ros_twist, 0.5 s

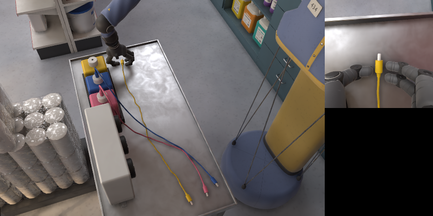R 738 -657 5, -19 -13 -97, -95 29 15, 27, tips 0 -25 158, 15 24 160, -15 25 160. Camera 995 572 1275, -22 -54 -81, -92 38 0

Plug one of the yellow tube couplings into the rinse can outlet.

twist: {linear: {x: 0.000, y: 0.003, z: -0.002}, angular: {x: 0.00, y: 0.00, z: 0.00}}
gripper: {position: 0.012}
thumb: {thumb_x: 0.000, thumb_y: 0.007, thumb_z: -0.001}
index: {index_x: 0.000, index_y: -0.015, index_z: 0.000}
middle: {middle_x: 0.000, middle_y: -0.015, middle_z: 0.000}
